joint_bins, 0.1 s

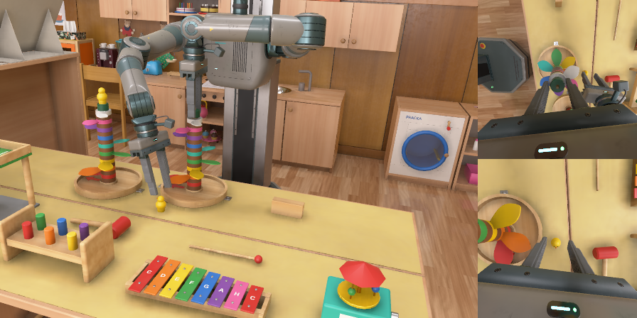R joints 86 0 -113 47 -66 60 -43, 756 65 83, 3 26 -97, 100 -10 0, 54. L joints 102 27 -95 101 100 -89 -6, 592 90 291, 0 0 -100, 98 19 0, 44. Torso joints 522. Base. Camera 1710 724 639, -86 -36 -37, -40 91 4

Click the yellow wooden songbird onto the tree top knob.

128 128 128 128 128 128 128 108 131 127 124 128 129 130 166 88 128 128 128 128
